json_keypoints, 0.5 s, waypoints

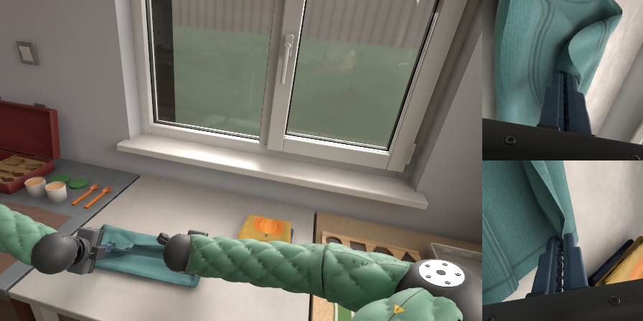R 734 -205 31, 73 0 -68, 68 0 73, 4. L 668 67 36, 77 0 -64, 64 0 77, 2. Base. Camera 104 -405 686, 88 15 -46, 20 -98 7
{"right": {"points": [646.8, -204.8, 112.9, 726.2, -204.9, 22.1, 742.4, -204.8, 39.5]}, "left": {"points": [576.0, 67.3, 112.7, 674.9, 67.2, 43.9, 660.9, 67.3, 27.3]}, "base": [0.0, 0.0, 0.000]}

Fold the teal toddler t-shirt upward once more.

{"right": {"points": [647.1, -204.0, 113.6, 726.2, -204.0, 22.5, 743.3, -204.0, 40.8]}, "left": {"points": [576.5, 67.5, 113.5, 676.0, 67.3, 45.5, 661.0, 67.4, 27.5]}, "base": [0.1, 0.0, 0.000]}
